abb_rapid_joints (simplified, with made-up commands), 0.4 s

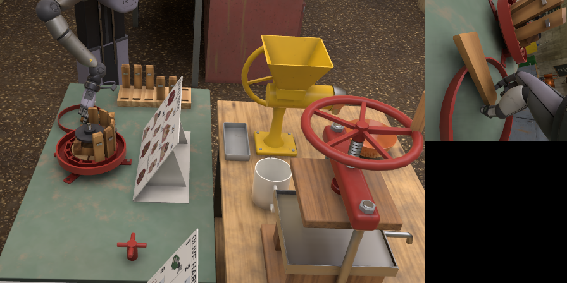R joints 95 74 31 108 -154 -65 115, 343 -423 17, -20 -20 -96, 66 -75 2, 28, tips 13 11 105, 13 67 105, 5 37 62, -8 34 56. Torso joints 827. Base. Camera 1844 -1363 1225, -52 61 -60, 73 68 6
MoveAbsJ [94.9,74.0,30.5,108.4,-154.1,-64.9,115.1], v10, fine, tool0;
g_MoveTo 27.7;
Set_thumb [12.9,11.3,104.7];
Set_index [12.7,66.7,105.5];
Set_middle [5.2,36.5,62.3];
Set_ring [-8.4,33.7,55.7];
Set_torso [827.3];
Set_base [0.0,0.0,0.0];

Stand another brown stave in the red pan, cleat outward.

MoveAbsJ [94.8,73.9,30.5,108.4,-154.2,-64.8,115.3], v10, fine, tool0;
g_MoveTo 20.5;
Set_thumb [12.8,16.1,104.7];
Set_index [12.7,61.9,105.5];
Set_middle [5.3,36.6,62.6];
Set_ring [-8.4,33.8,55.9];
Set_base [-0.1,0.1,0.0];
